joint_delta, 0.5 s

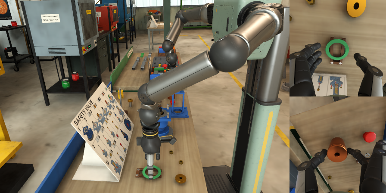R joints 81 73 -124 124 -54 -25 63, 309 -353 837, 0 0 -100, 34 94 0, 51, tips 0 -37 145, 23 99 132, 0 32 146, -23 103 129. L joints 80 49 -114 82 -58 -2 24, 526 367 826, -1 0 -100, 17 99 0, 88, tips 0 54 145, 23 -52 147, 0 -52 147, -23 -52 147. Torso joints 827. Base. Camera 586 1058 1434, -6 -91 -40, -100 8 -4

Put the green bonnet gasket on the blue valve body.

R514503510514475506518479t500524494i500494505m500465488r500492506 L500501500501500500500501t500500500i500500500m500499500r500500500 B500500500
